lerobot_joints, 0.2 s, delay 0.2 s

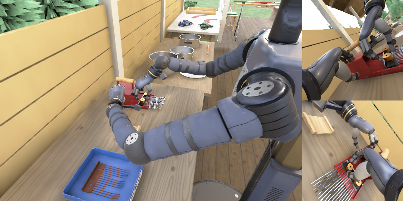R joints 38 34 -42 101 47 -69 4, 560 -125 49, 2 0 -100, 78 63 2, 33, tips 15 23 124, 23 71 125, 6 71 125, -10 42 63, -22 40 57. L joints 57 19 -78 62 -8 19 67, 656 -69 67, 35 -63 -69, -33 61 -72, 48, tips 15 -15 124, 21 -78 126, 4 -79 125, -13 -79 122, -28 -81 110. Torso joints 736. Base. Camera 157 630 628, 35 -74 -57, -91 -42 0
{"right_j1.pos": 38.3, "right_j2.pos": 33.7, "right_j3.pos": -42.3, "right_j4.pos": 100.7, "right_j5.pos": 47.5, "right_j6.pos": -68.7, "right_j7.pos": 3.9, "right_grip.pos": 34, "right_thumb_x.pos": 14.8, "right_thumb_y.pos": 22.7, "right_thumb_z.pos": 124.3, "right_index_x.pos": 23.3, "right_index_y.pos": 70.8, "right_index_z.pos": 125.2, "right_middle_x.pos": 6.3, "right_middle_y.pos": 70.8, "right_middle_z.pos": 124.8, "right_ring_x.pos": -10.2, "right_ring_y.pos": 41.5, "right_ring_z.pos": 63.3, "right_little_x.pos": -21.8, "right_little_y.pos": 39.7, "right_little_z.pos": 57.4, "left_j1.pos": 57.4, "left_j2.pos": 19.3, "left_j3.pos": -78.4, "left_j4.pos": 62.3, "left_j5.pos": -7.9, "left_j6.pos": 19.1, "left_j7.pos": 66.9, "left_grip.pos": 50, "left_thumb_x.pos": 15.1, "left_thumb_y.pos": -15.2, "left_thumb_z.pos": 124.4, "left_index_x.pos": 21.4, "left_index_y.pos": -78.2, "left_index_z.pos": 126.0, "left_middle_x.pos": 4.1, "left_middle_y.pos": -78.5, "left_middle_z.pos": 125.2, "left_ring_x.pos": -12.8, "left_ring_y.pos": -78.9, "left_ring_z.pos": 121.7, "left_little_x.pos": -27.8, "left_little_y.pos": -80.7, "left_little_z.pos": 109.7, "t1.pos": 736.3, "forward.pos": 0.0, "left.pos": 0.0, "turn_left.pos": 0.0}

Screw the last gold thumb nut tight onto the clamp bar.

{"right_j1.pos": 50.2, "right_j2.pos": 30.0, "right_j3.pos": -46.4, "right_j4.pos": 77.1, "right_j5.pos": 84.1, "right_j6.pos": -78.8, "right_j7.pos": -57.3, "right_grip.pos": 35, "right_thumb_x.pos": 14.9, "right_thumb_y.pos": 22.8, "right_thumb_z.pos": 124.3, "right_index_x.pos": 23.3, "right_index_y.pos": 70.9, "right_index_z.pos": 125.2, "right_middle_x.pos": 6.3, "right_middle_y.pos": 70.1, "right_middle_z.pos": 124.8, "right_ring_x.pos": -10.2, "right_ring_y.pos": 40.9, "right_ring_z.pos": 65.0, "right_little_x.pos": -21.5, "right_little_y.pos": 39.4, "right_little_z.pos": 58.6, "left_j1.pos": 57.9, "left_j2.pos": 18.5, "left_j3.pos": -80.4, "left_j4.pos": 60.3, "left_j5.pos": -8.1, "left_j6.pos": 19.2, "left_j7.pos": 68.1, "left_grip.pos": 35, "left_thumb_x.pos": 15.2, "left_thumb_y.pos": -14.9, "left_thumb_z.pos": 124.3, "left_index_x.pos": 20.4, "left_index_y.pos": -77.2, "left_index_z.pos": 125.0, "left_middle_x.pos": 4.1, "left_middle_y.pos": -57.5, "left_middle_z.pos": 120.3, "left_ring_x.pos": -12.9, "left_ring_y.pos": -79.0, "left_ring_z.pos": 121.7, "left_little_x.pos": -27.7, "left_little_y.pos": -80.9, "left_little_z.pos": 109.7, "t1.pos": 735.6, "forward.pos": -0.2, "left.pos": 0.0, "turn_left.pos": 0.0}
